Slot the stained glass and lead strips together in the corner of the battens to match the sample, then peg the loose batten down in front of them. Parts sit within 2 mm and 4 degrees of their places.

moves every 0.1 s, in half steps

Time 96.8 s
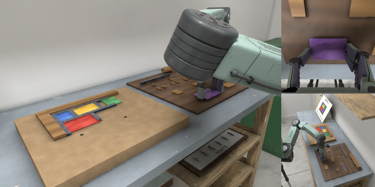C523 R559571420500600500578500563088e524515337

hold
hold
R500496500
R498478499
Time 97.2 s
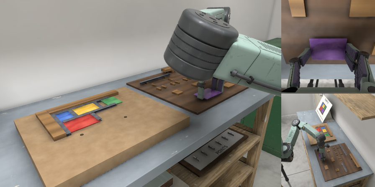C523 R559571420500600500578500563087e524515337

R495456497
R477438487504498505500
R458430476510498510500
R436444464518500517500
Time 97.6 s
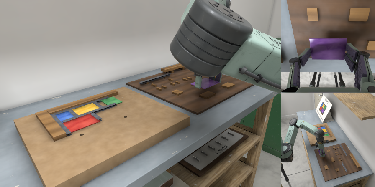C523 R554558417496600504577500563087e527511330

R415466455518500524500
R405486449515500527500
R405498449510500526500e524542421
R402502449504498521500e522538437
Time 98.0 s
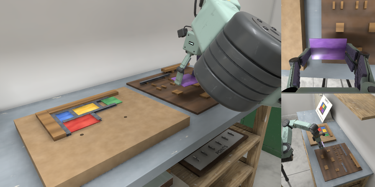C523 R535553406478596516577507564087e532518311

R399502450498498512500
R401502451493498508500
R403502452493498508500
R401504451493498508500
